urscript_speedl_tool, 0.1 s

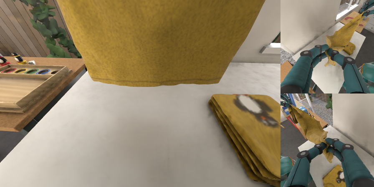R 193 -245 221, -64 59 49, 65 9 75, 0, tips 0 -10 146, 12 4 147, -12 4 146. L -163 -252 240, 69 58 42, 56 -8 -82, 0, tips 0 7 146, 12 -5 147, -12 -5 147. Base. Head 3 42. Camera 262, 0 67 74, 100 0 0

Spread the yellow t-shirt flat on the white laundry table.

speedl(in_tool([0.000, 0.000, 0.000, 0.00, 0.00, 0.00]), a=5) # right
rq_move(255) # right
set_thumb([0.000, 0.000, 0.000]) # right
set_index([0.000, 0.000, 0.000]) # right
set_middle([0.000, 0.000, 0.000]) # right
speedl(in_tool([0.000, 0.000, 0.000, 0.00, 0.00, 0.00]), a=5) # left
rq_move(255) # left
set_thumb([0.000, 0.000, 0.000]) # left
set_index([0.000, 0.000, 0.000]) # left
set_middle([0.000, 0.000, 0.000]) # left
set_base([0.000, 0.000, 0.00])
set_head([0.00, 0.00])
